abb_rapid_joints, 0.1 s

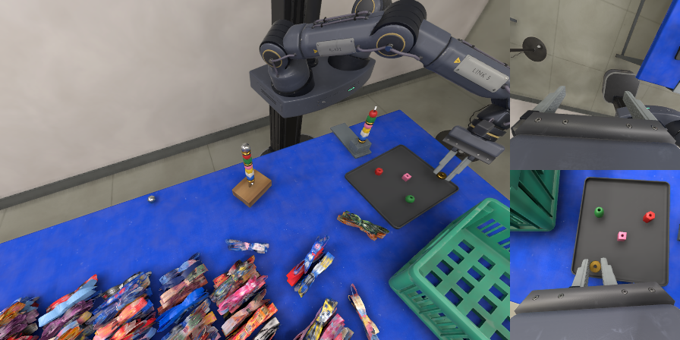R joints -26 80 -1 41 -46 84 -58, 620 -30 41, 8 -49 -87, -99 -15 0, 22. L joints 11 7 -3 79 -19 90 -14, 406 401 323, 0 0 -100, 0 -100 0, 110. Torso joints 536. Base. Camera 698 -641 607, -54 25 -80, 51 86 -8
T_ROB_R: MoveAbsJ [-26.1,79.6,-0.7,40.9,-45.6,84.0,-58.3], vmax, fine, tool0;
T_ROB_R: g_MoveTo 21.7;
T_ROB_L: MoveAbsJ [10.6,7.1,-2.8,78.6,-19.1,89.5,-14.0], vmax, fine, tool0;
T_ROB_L: g_MoveTo 110.0;
Set_torso [536.3];
Set_base [0.0,0.0,0.0];

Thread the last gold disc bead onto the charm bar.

T_ROB_R: MoveAbsJ [-27.3,74.8,-0.7,43.1,-44.2,87.9,-57.0], vmax, fine, tool0;
T_ROB_R: g_MoveTo 17.7;
T_ROB_L: MoveAbsJ [10.6,7.0,-2.8,78.6,-19.1,89.5,-14.0], vmax, fine, tool0;
Set_base [-0.1,-0.2,0.0];
